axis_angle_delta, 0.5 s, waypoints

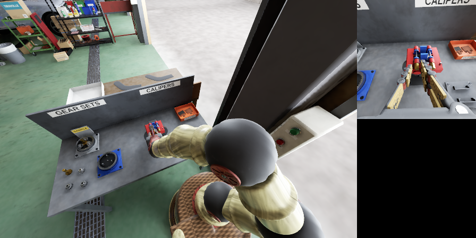R 512 195 220, 76 4 -65, 6 -100 1, 26. Camera 45 169 931, 58 -20 -79, -32 -95 0

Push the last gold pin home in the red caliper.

position: -2.5 -0.5 2.5; rotation: 1.00 0.07 -0.06 0.3; gripper: 6.6
